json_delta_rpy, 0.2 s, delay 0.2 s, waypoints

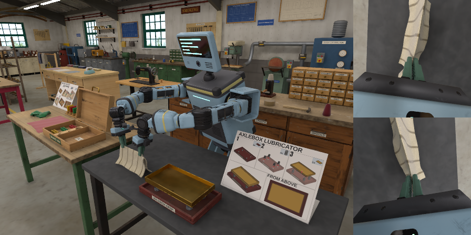R 634 -142 119, -2 22 -97, 97 25 3, 6. L 593 14 119, 9 -22 -97, -97 -24 -3, 4. Base. Camera 1071 1140 742, -51 -80 -32, -84 55 -2

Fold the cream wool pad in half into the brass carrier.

{"right": {"position": {"x": -5.8, "y": 27.7, "z": 90.0}, "rotation": {"roll": 0.5, "pitch": -3.3, "yaw": -3.1}, "grip": 0.07}, "left": {"position": {"x": 8.0, "y": 30.6, "z": 90.0}, "rotation": {"roll": 0.7, "pitch": -3.3, "yaw": -3.0}, "grip": 0.00}, "base": {"forward": 0.2, "left": -0.7, "turn_left": 0.0}}
